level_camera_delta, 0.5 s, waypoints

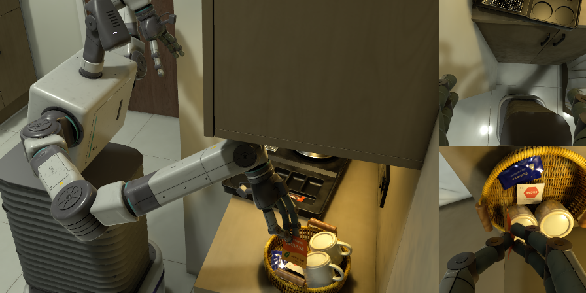R 155 738 768, 43 87 -26, 52 0 85, 0, tips 0 -8 147, 12 6 149, -12 6 149. L -151 596 1370, 40 91 -12, -28 0 -96, 126, tips 0 75 145, 12 -74 147, -12 -74 147. Camera 1751, 0 55 83, 100 0 0

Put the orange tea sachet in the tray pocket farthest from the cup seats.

R499501607472443499500t500507497i500493497m500492497 L500500500
